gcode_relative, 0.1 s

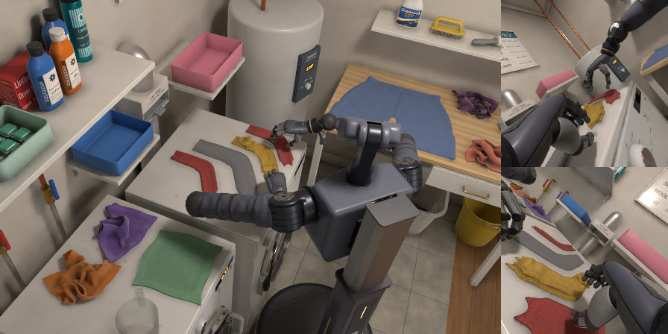R 580 -29 914, 25 41 -88, 33 81 48, 58, tips 15 10 124, 21 84 125, 4 84 125, -13 84 122, -28 86 109. L 398 77 885, 65 -16 -74, -72 18 -67, 19, tips 15 -30 124, 21 -62 125, 4 -66 125, -12 -65 122, -28 -67 110. Base. Camera -680 726 2224, 63 -31 -71, -39 -92 6

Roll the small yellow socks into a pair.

T1 G91 G1 X-7.4 Y5.8 Z0.7 A-2.0 B0.2 C0.7 S62.4
T2 G91 G1 X0.0 Y0.0 Z0.0 A0.0 B0.0 C0.0 S16.9
T2 M100 (thumb) -0.3 -1.7 -0.5
T2 M100 (index) 0.0 1.6 -0.3
T2 M100 (middle) 0.0 -1.1 -0.7
